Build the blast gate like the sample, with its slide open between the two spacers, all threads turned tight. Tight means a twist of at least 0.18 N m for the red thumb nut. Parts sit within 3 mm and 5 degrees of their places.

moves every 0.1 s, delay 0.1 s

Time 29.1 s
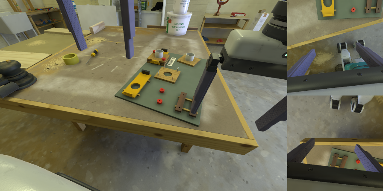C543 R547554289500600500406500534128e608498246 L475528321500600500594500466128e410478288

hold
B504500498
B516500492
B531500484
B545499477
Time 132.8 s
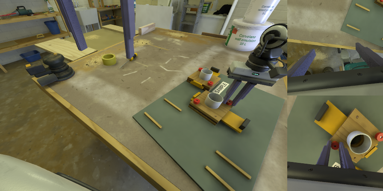C543 R592590333500600500411500546025e608525260 L475528322500600500594500466128e410478288

R500500500500558500500
R500500500500559500500
R500500500500559500500
R500500500500559500500
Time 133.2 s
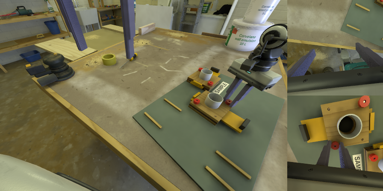C543 R592590333500600500476500597025e608524260 L475528321500600500594500466128e410478288

R500500500500559500500
R500500500500560500500
R500500500500560500500
R500500500500559500500e499495499
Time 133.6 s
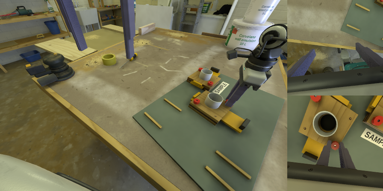C543 R592590334500600500561499579025e607524260 L475528321500600500594500466128e410478288

R500500500500559500500
R500501499500559500500
R500501499500559501500
R500501500500559501500
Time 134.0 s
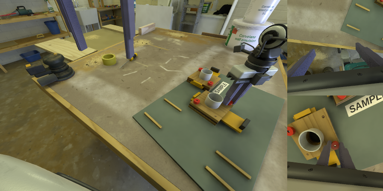C543 R592590334501600500599499513025e607522260 L475528321500600500594500466128e410478288

R500501500500559500500
R500501500500559500500e499495499
R500501500500559500500
R500501500500559500500
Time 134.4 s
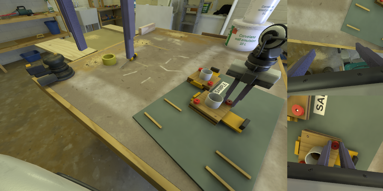C543 R592590334500600500564500423025e606521260 L475528322500600500594500466128e410478288

R500501500500559500500
R500501500500559500500
R500501500500559500500
R500501500500555500500e498493500
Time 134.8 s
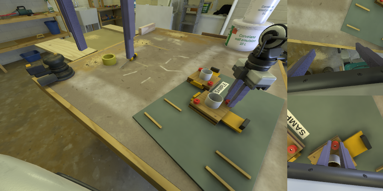C543 R592590334500600499481499402025e606519260 L475528322500600500594500466128e410478288

R500501500500535500500
hold
R500501500500502500500
hold
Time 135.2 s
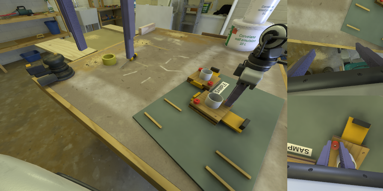C543 R592590333500600500434499425025e606517260 L475528322500600500594500466128e410478288

hold
R500501500500499500510
R500501500500499500508
hold
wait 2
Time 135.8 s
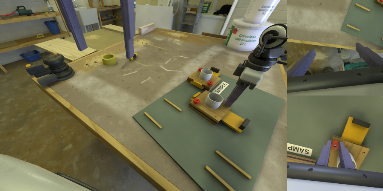C543 R592590333500600500433499426028e606517260 L475528322500600500594500466128e410478288

hold
R500499500501497500500
R500499500501483500500
R500499500500467500500
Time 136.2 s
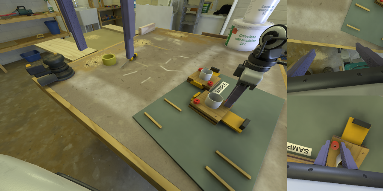C543 R592590333500600500437500422033e606517260 L475528321500600500594500466128e410478288

R500500500500454500500
R500500501500445500500
R500501500500441500500
R499500500500441500500
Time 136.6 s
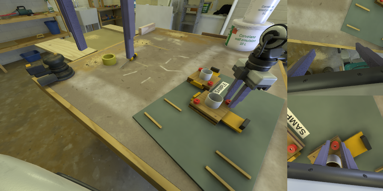C543 R592590334500600500505500400033e606519260 L475528322500600500594500466128e410478288

R500500500500441500500
R500500500500441500500
R500500500500441500500
R501500500501441500500
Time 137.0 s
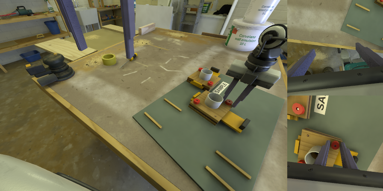C543 R592590333500600499574500433033e607521260 L475528321500600500594500466128e410478288

R500500500501441500500
R500500500500441500500e500500500
R500501500500441500500
R500500500500441500500
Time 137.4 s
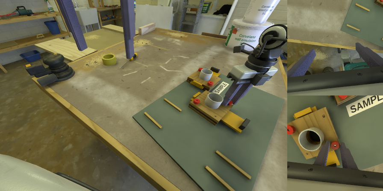C543 R592590333500600500597500526033e607522260 L475528321500600500594500466128e410479288

R500500500500441500500
R500500500500441500500
R500500500500441500500
R500500500500441500500
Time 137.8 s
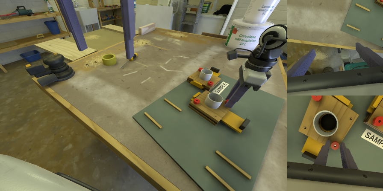C543 R592590333500600500540500592033e607524260 L475528321500600500594500466128e410478288

R500500500500441500500
R500500500500441500500
R500500500500441500500
R500500500500441500500e500499499
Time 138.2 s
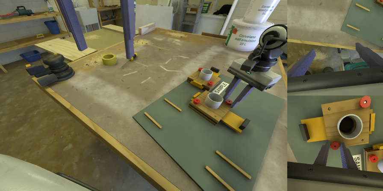C543 R592590334500600500464500593033e608525260 L475528321500600500594500466128e410479288

R500500500500441500500
R500500500500445500500
R500500500500465500500
R500500500
